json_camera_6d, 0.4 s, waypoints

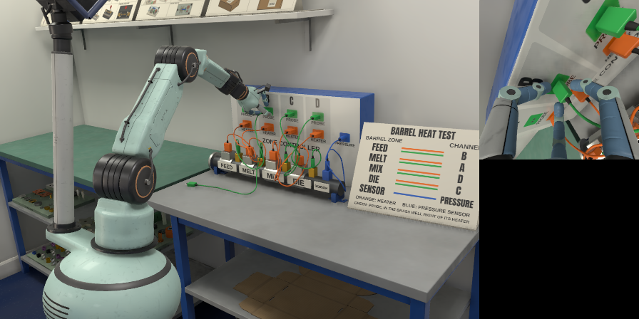R 96 -196 1873, 57 32 76, -31 94 -16, 38, tips 0 -23 144, 25 15 146, -25 14 146. Base. Camera 1443, -7 -95 -30
{"arm": {"position": [0.096, -0.196, 1.873], "rotation": [0.761, 0.138, -0.633, -0.305, 0.938, -0.163], "gripper": 0.038, "thumb": [0.000, -0.023, 0.144], "index": [0.025, 0.015, 0.146], "middle": [-0.025, 0.014, 0.146]}, "base": [0.000, 0.000, 0.000]}

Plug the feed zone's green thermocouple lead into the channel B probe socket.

{"arm": {"position": [0.088, -0.203, 1.861], "rotation": [0.762, 0.138, -0.632, -0.304, 0.939, -0.163], "gripper": 0.049, "thumb": [0.000, -0.041, 0.149], "index": [0.025, 0.015, 0.146], "middle": [-0.024, 0.014, 0.147]}, "base": [0.000, 0.000, 0.000]}
